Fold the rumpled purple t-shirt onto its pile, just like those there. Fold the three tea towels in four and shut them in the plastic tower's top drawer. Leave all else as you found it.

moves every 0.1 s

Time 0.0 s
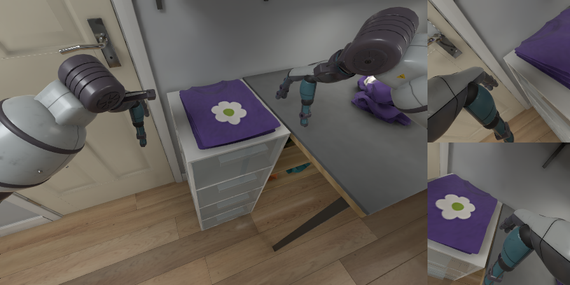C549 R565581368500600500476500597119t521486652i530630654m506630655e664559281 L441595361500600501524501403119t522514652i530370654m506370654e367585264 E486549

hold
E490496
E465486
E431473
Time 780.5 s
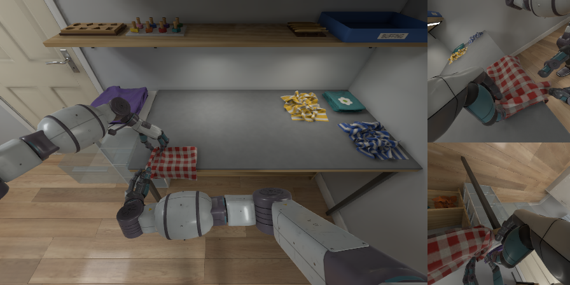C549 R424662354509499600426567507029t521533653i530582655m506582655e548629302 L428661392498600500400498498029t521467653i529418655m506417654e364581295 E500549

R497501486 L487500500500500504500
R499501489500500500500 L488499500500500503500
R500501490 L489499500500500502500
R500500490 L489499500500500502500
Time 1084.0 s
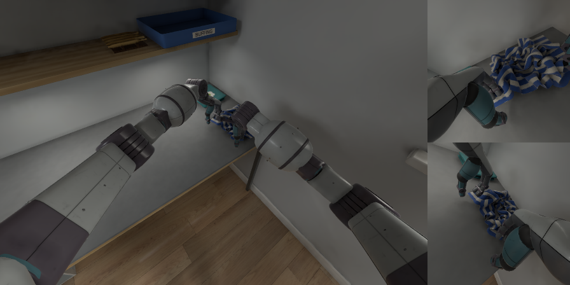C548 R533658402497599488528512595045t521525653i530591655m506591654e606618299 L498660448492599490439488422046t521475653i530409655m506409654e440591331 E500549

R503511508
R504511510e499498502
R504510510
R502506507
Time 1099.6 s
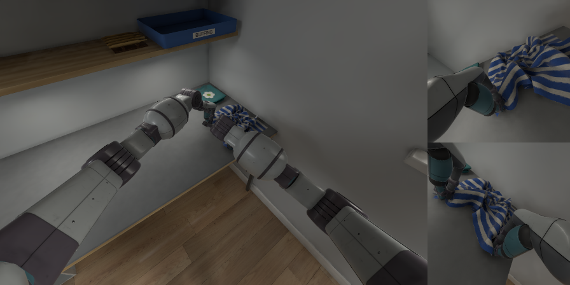C548 R526665400500600501565499576000t521545656i530561654m506561655e592625299 L494663447501600501446501416000t518451654i529442653m503439654e429601324 E500549

Rt503527490i499486494m501492496
Rt505540482i498478489m501488493
Rt506544479i498476488m501486492
hold
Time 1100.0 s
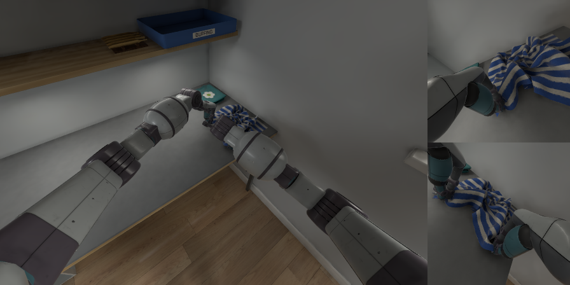C548 R527665400500600501566499576000t522548655i530559654m509562655e592625299 L494663447501600501446501416000t518451654i529442653m503439654e429601324 E500549

R501504501 L499503501
R499500500 L499500501
R498497500e502497502 L498496501
R498494499 L497493500
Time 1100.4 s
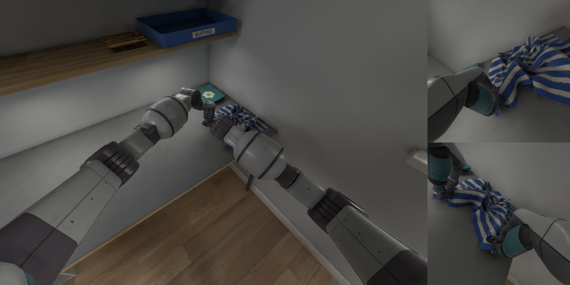C549 R526664399501600501565499576000t523547655i530559654m511561655e592625299 L494662446501600501446501416000t518450654i529442653m503439654e428601323 E500549

R498490498t504543479 L497490499
R497490496 L497490497
R496489495 L496490497
R496490495 L495490497e489496500
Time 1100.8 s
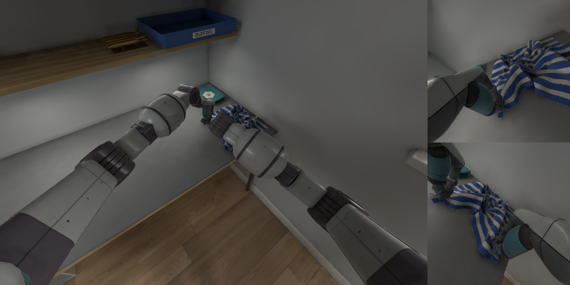C548 R525659397501600501565499576000t523547655i530559654m510561655e592624300 L492658446501600501446502416000t518450654i529442653m503440654e425601323 E500549

R496490495 L494490497
R496490496 L494489497
R496491496 L496492497
L498496499
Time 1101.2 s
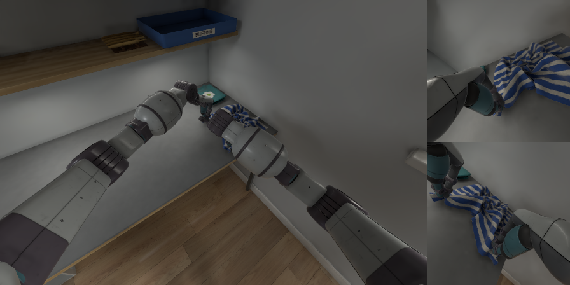C548 R524655396501600501566499576000t523547655i530559654m510561655e592624300 L490653445501600501446502416000t518449654i529442653m503440654e420599323 E500549

hold
hold
hold
R500500500
hold
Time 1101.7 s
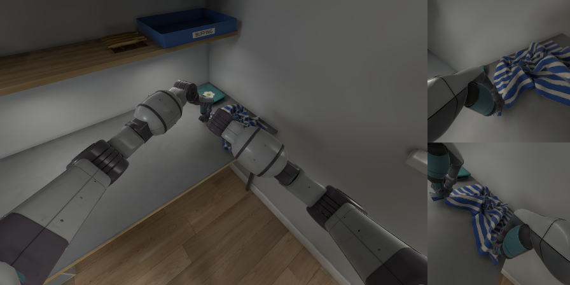C549 R524655396501600501566499576000t523547655i530559654m510561655e592624300 L490653445501600501446501416000t518449654i529442653m503440654e420599323 E500549

R500500499
R499500499
hold
hold
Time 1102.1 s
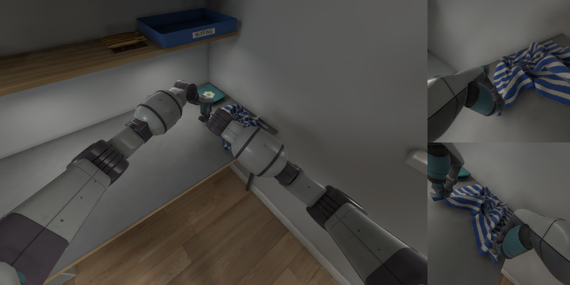C548 R523654396501600501566499576000t523547655i530559654m510561655e591624300 L490653445501600501446501416000t518449654i529442653m503440654e420599323 E500549

hold
R497495495500498500500 L493495494
R494489490501497499500 L486489488
R492485487501496499500e504497501 L481485486501500500500
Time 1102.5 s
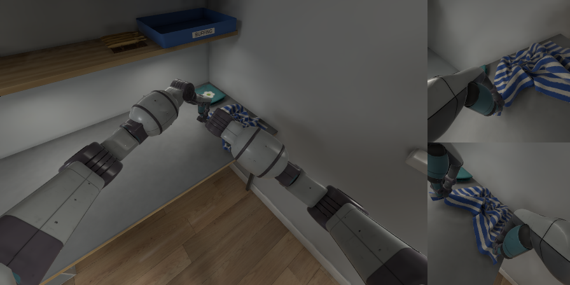C549 R522651393501600502563498577000t523547655i530559654m510561655e592623300 L486650441501600502446502416000t518449654i529442653m503440654e416600321 E500549

R490485487501496499500e504496502 L482485486501500499500
R491485488500496500500 L483486486
R492487488500496500500 L484487487500500499500
R493487488500496499500 L483486487
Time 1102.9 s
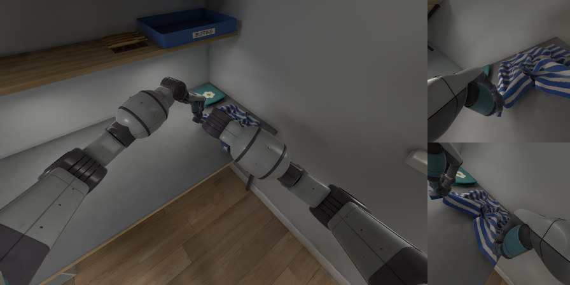C549 R518645388502600503558496581000t523547655i530559654m510561655e593622301 L479644436502600503446504416000t518449654i529442653m503440654e406600316 E500549

R492486488500496499500 L483486487
R492485488500496499500 L482486486500500499500
R494486489501496499500 L482486486501500499500
R496486490501495500500 L482486486
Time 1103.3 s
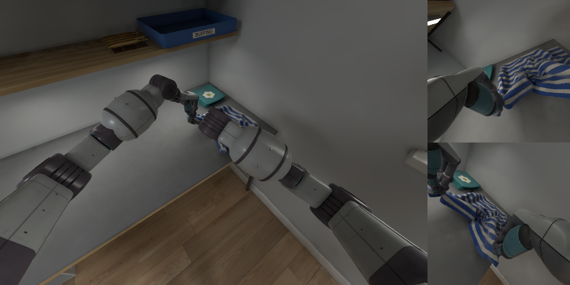C548 R515639383503600505553494585000t523547655i530559654m510561655e594622301 L472638430503600505447506416000t518449654i529442653m503440654e396600311 E500549

R497486491501494500500 L483486486500499499500
R499486492501493499500 L482486485500499499500
R500487492501493499500e510493502 L482487485501499499500
R500486492500493500500e511493502 L482486485
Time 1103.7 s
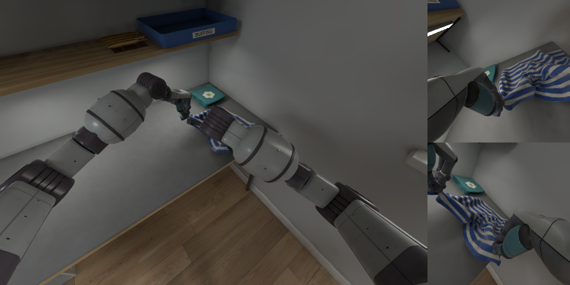C548 R515633379503600507544492589000t523547655i530559654m510561655e597620301 L464632424504600507448508415000t518449654i529442653m503440654e387599306 E500549

R500486492500494500500e510494501 L482486485500499500500
R500486493501494500500 L481486485500499500500
R500486493501493499500 L482486485501499499500
R500486493501493499500 L482487485
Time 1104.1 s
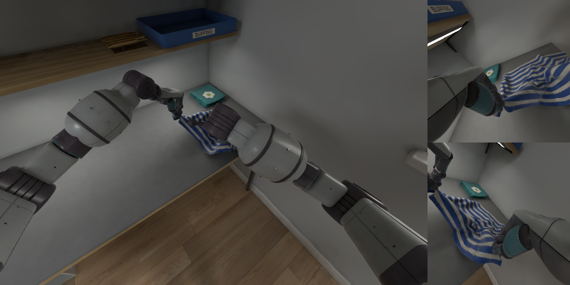C548 R515627376503600509535491593000t523547655i530559654m510560655e601618302 L457626417504600508449509414000t518449654i529442653m503440654e379598300 E500549

R500486493501493500500 L482486485501499499500e479491486
R500486492501493500500 L482485485
R500486492501493499500 L482486485501499499500
R501486493501494499500 L482486485
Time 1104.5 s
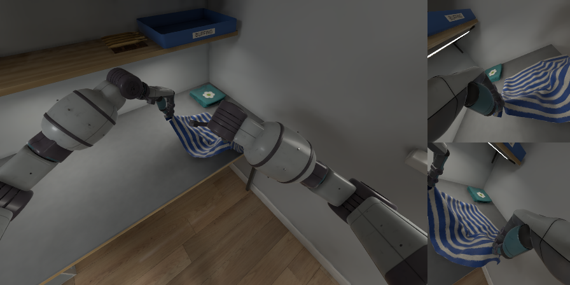C548 R515621373503599511525489596000t523547655i530559654m510560655e605615302 L449620411505599510451511414000t518449654i529442653m503439654e370595293 E500549

R501486494501494500500 L482486484500499499500
R501485494501494500500m497488493 L483485485501498499500
R502484494501494500500 L484485484501498499500
R503484495501494500500e511491503 L484484484501498500500
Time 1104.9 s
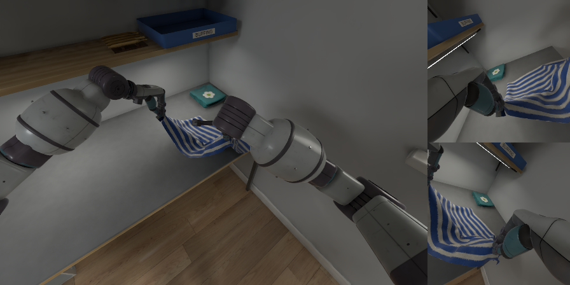C548 R516614371502599513517487598000t523548655i530559654m510560654e608613302 L442613404506599512453513413000t518449654i529442653m503439654e362591286 E500549

R503483495501494500500e511490503 L485483484501498500500
R503483496501494500500e510491501 L486484484501498499500
R503483496501494500500e509492500 L485483484501497499500
R504484496502495500500e509492500 L484483484500497499500
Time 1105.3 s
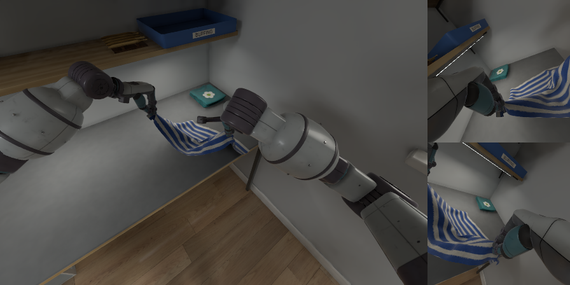C548 R517607369501599515508485599000t523548655i530559654m510560654e613609303 L436606397506599514456516411000t518449654i529442653m503439655e355587279 E500549

R503484495502495500500 L484484484500498499500
R503483496501494500500 L485483484501498499500
R503484496501494500500 L485484483501498500500
R504484496501494500500 L485484484501497500500
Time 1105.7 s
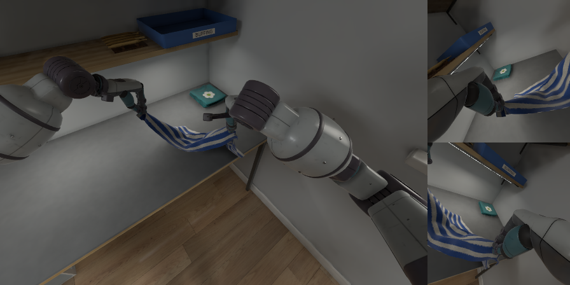C549 R518600367500598518500482598000t523548655i530559654m510560654e616606303 L429599390507598516459518410000t518449654i529442653m503439655e349582271 E500549

R503484495501494500500 L485483484501497499500
R503483496502494500500 L485483483501498499500
R502482496502495500500 L485483483501498499500
R502482496502495500500 L486482482501497499500
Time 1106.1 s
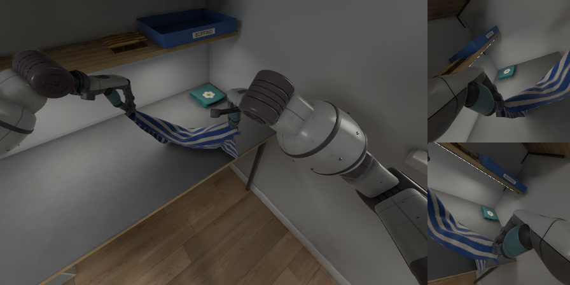C548 R519593366498598520492480598000t523548655i530559654m510560654e619603303 L423591383507598519463520409000t518449654i529442653m503439655e342575262 E500549

R502482497502494500500 L486482482502497499500
R502481497502494501500e510489502 L487481481502498499500
R501480496502494501500 L488481480502498499500
R502480496503494501500 L488480480502498499500
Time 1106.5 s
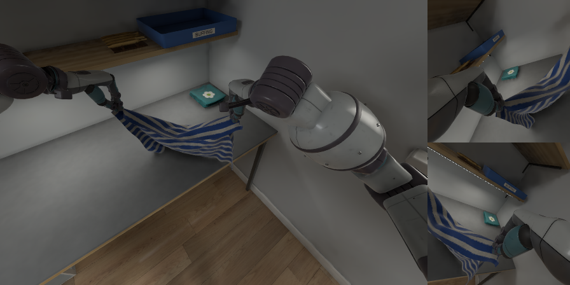C548 R520584364496597523483476596000t523548655i530559654m510560654e623598304 L418583374508597522467524409000t518449654i529442653m503439655e336564252 E500549

R501480497503494501500 L488480480502498499500
R501481497502494500500 L488480480502497499500
R501480497502494500500 L487481480503497499500
R501480497503494501500 L488481480502498499500
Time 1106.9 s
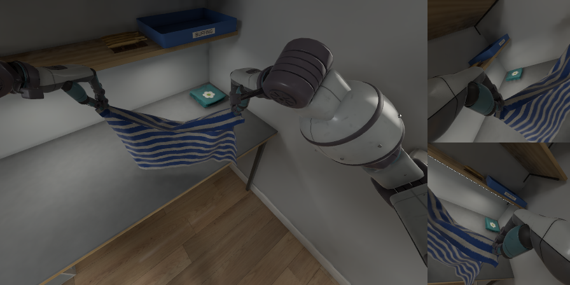C549 R520575363493596527475472593000t523548655i530559654m510559654e625594305 L413575366508596527471528409000t518449654i529442653m503439655e331547239 E500549

R501482497503494501500 L489482481502498499500
R502489498 L493488489
hold
hold
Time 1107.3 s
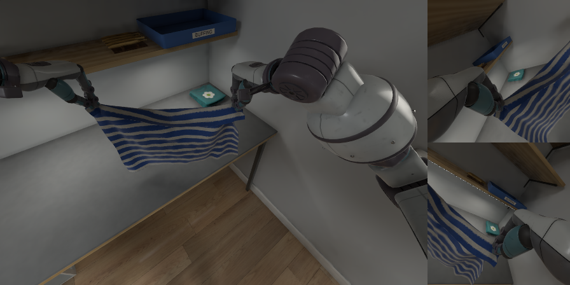C548 R520572363491596528471470591000t523548655i530559654m510559654e626593305 L410571362508596528472529409000t518449654i529442653m503439655e330531230 E500549

hold
R499499501 L499500500
hold
hold
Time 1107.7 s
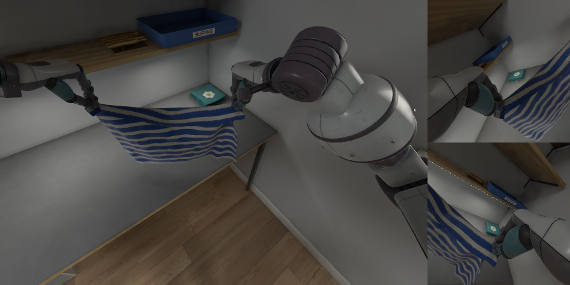C548 R520571363491596528471470591000t523548655i530559654m510559654e627593305 L410571362508596528472529408000t518449654i529442653m503439655e330531230 E500549

R500499499
hold
hold
hold
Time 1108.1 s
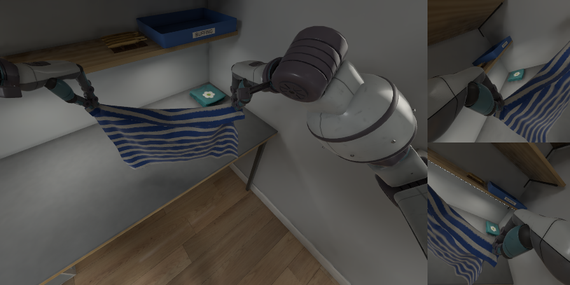C549 R520571362491596528471471591000t523548655i530559654m510559654e627592305 L410571362508596528472529408000t518449654i529442653m503439655e330531230 E500549

hold
hold
hold
hold
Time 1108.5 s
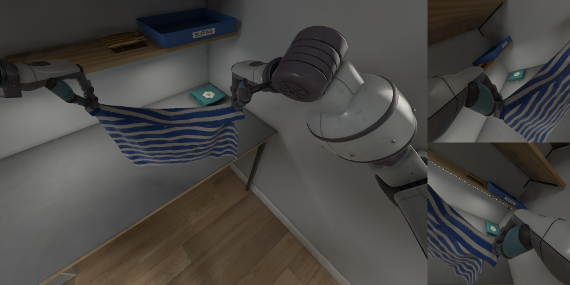C548 R520571363491596528471470591000t523548655i530559654m510559654e626592305 L410571362508596528472529408000t518449654i529442653m503439655e330531230 E500549

hold
B498501503
B494505512
B487510525
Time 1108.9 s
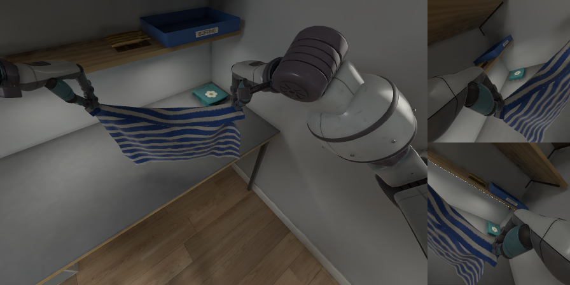C549 R520572362490596528471471591000t523548655i530559654m510559654e627592303 L410571362508596528472529408000t518449654i529442653m503439655e330531231 E500549

B480514539
B473518550
B467522560
B463524568
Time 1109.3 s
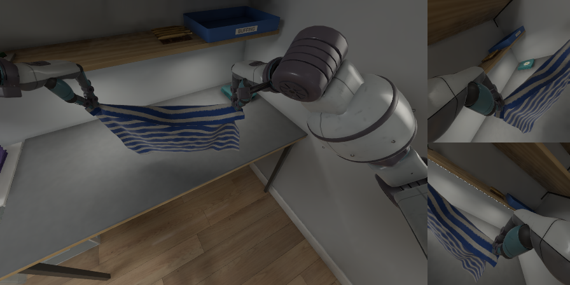C549 R520571362491596528471471591000t523548655i530559654m510559654e630592303 L410571362508596528472529408000t518449654i529442653m503439655e332531236 E500549

B460526573
R501499499 B459526576
B459526577
B460526575
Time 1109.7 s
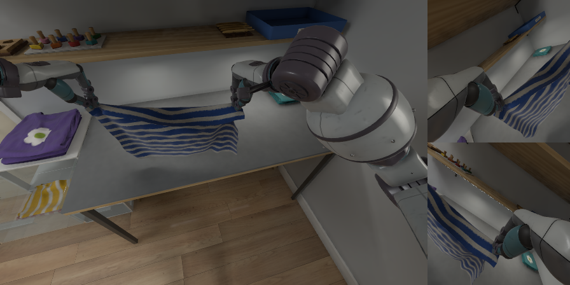C549 R520571363491596528471471591000t524548655i530559654m510559654e631592303 L410571362509596528472529409000t518449654i529442653m503439655e333531237 E500549

B462525570
B466522563
B471519555
B477516544
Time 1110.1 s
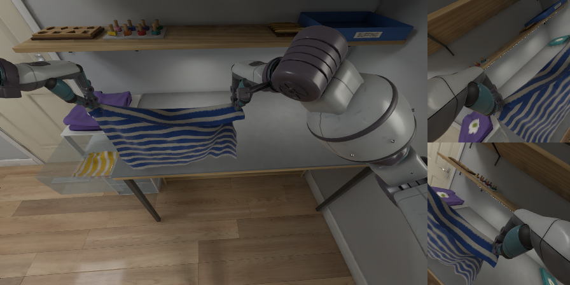C548 R520571363491596528471470591000t524548655i530559654m510558654e630592305 L410571362509595528472530409000t517449653i529442653m503439655e332530235 E500549

B484512532
B491507518
hold
hold
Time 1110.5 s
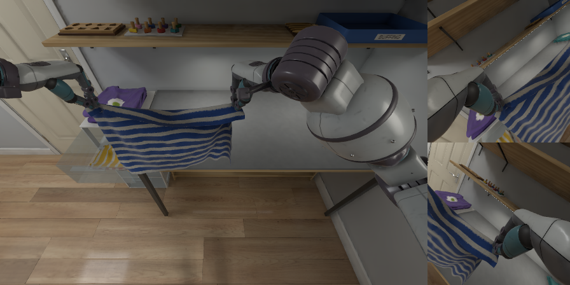C548 R520571363491596528471470591000t524548655i530559654m510558654e627592306 L410571362509596528472530409000t517449653i529442653m503439655e331530230 E500549

hold
hold
hold
hold
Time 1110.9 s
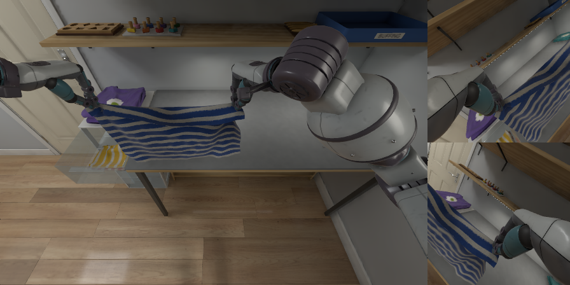C548 R520571363491596528471470591000t524548655i530559654m510558654e627592305 L410571362508596528472529408000t517449653i529442653m503439655e330531230 E500549

hold
hold
hold
hold
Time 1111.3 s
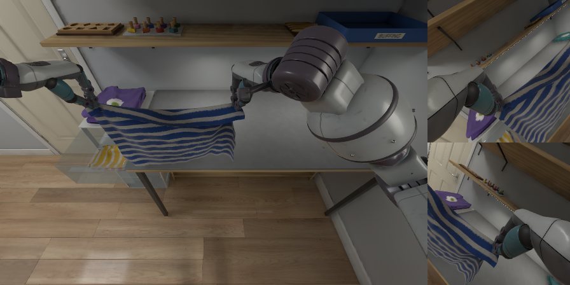C549 R520571363491596528471471591000t524548655i530559654m510558654e626592305 L410571362508596528472529408000t517449653i529442653m503439655e330531230 E500549

hold
hold
hold
hold
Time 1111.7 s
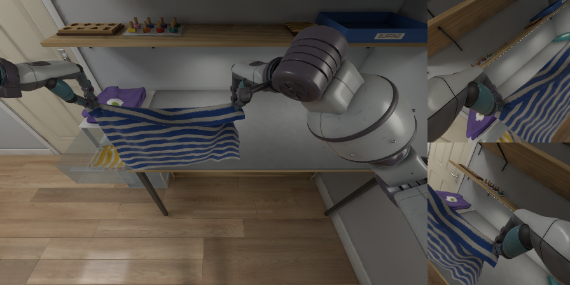C548 R520571363491596528471470591000t524548655i530559654m510558654e627592305 L410571362508596528472529408000t517449653i529442653m503439655e330531230 E500549

hold
hold
hold
hold
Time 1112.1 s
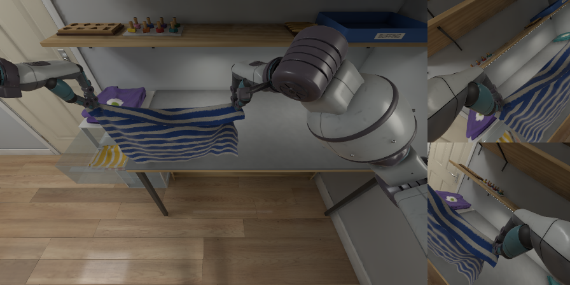C548 R520571363491596528471470591000t524548655i530559654m510558654e627592305 L410571362508596528472529408000t517449653i529442653m503439655e330531230 E500549

hold
hold
hold
hold
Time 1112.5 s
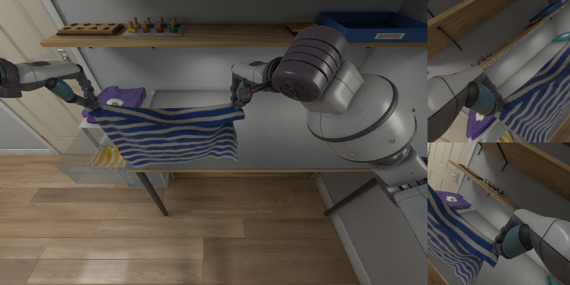C548 R520571363491596528471470591000t524548655i530559654m510558654e626592305 L410571362508596528472529408000t517449653i529442653m503439655e330531230 E500549

hold
hold
hold
hold
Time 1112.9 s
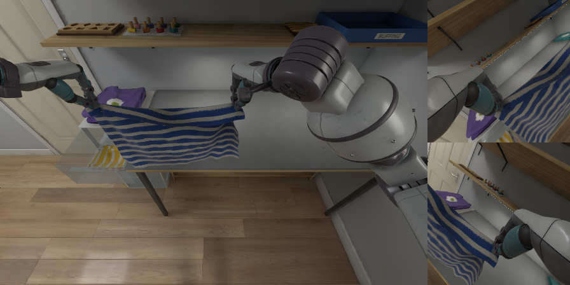C548 R520571363491596528471470591000t524548655i530559654m510558654e627592305 L410571362508596528472529408000t517449653i529442653m503439655e330531230 E500549

hold
R506500497500499500500 L504499498500501500500
R511499495500498500500 L508499495500502500500
R515498494500497500500 L511498494500503500500
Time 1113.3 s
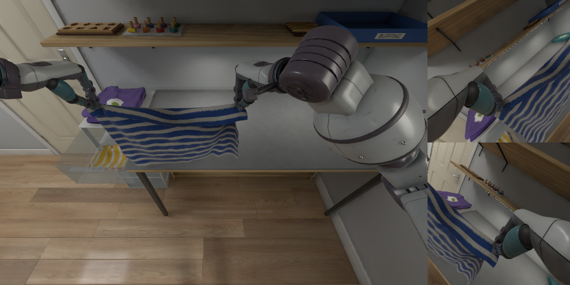C549 R523571361490596528470470591000t524548655i530559654m510558654e629592303 L412570360509596528470529409000t517449653i529442653m503439655e330531230 E500549

R515499494500497500500 L511497494500503500500
R514499494500497500500 L510498495500503500500
R514499494500498500500 L510499495500503500500
R513499494500498500500 L509499495500503499500
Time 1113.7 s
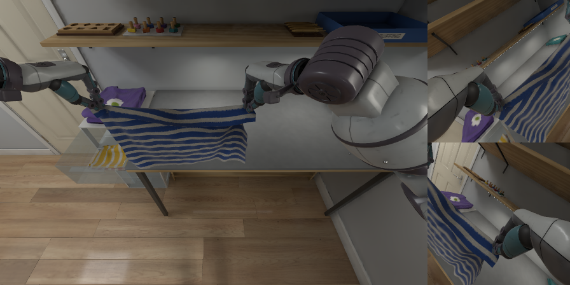C549 R529570359489595528466470589000t524548655i530559654m510558654e636591296 L417570358510596528466529411000t517449653i529442653m503439655e330532230 E500549

R513500494499497500500 L509499494
R513501494500497500500 L509501494500502500500
R513503494500498500500 L510502494500503500500
R512504495500498500500 L510504495500503500500
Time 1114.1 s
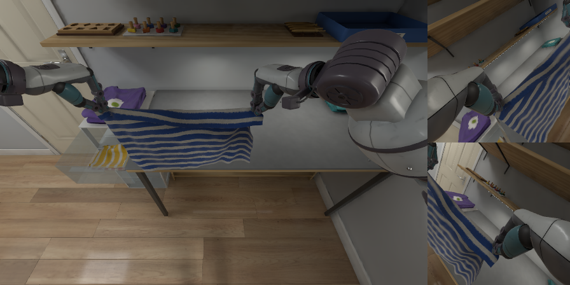C548 R535571356488595528463470588000t524548655i530559654m510558654e643589289 L421570356512595527463530412000t517449653i529442653m503439655e330532231 E500549

R511503495500497500500 L509504495500502500500
R511504495 L508505495500502500500
R511505495499498500500 L508504494500503500500
R511507494499497500500 L508506494
